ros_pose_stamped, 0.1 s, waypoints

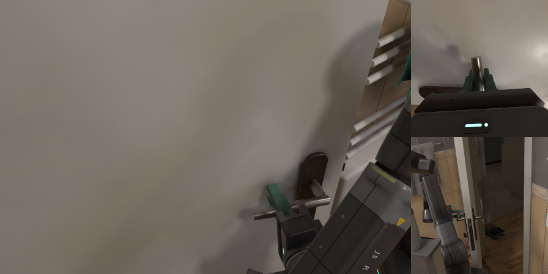R 408 86 1048, 35 -94 0, 13 5 99, 19. Camera 456 583 1593, 11 -76 -64, -99 -13 -1
pose: {position: {x: 0.4081, y: 0.0863, z: 1.0477}, orientation: {x: 0.687, y: 0.174, z: 0.076, w: 0.702}}
gripper: {position: 0.0190}

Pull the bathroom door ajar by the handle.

pose: {position: {x: 0.4102, y: 0.0865, z: 1.0477}, orientation: {x: 0.687, y: 0.173, z: 0.075, w: 0.702}}
gripper: {position: 0.0461}
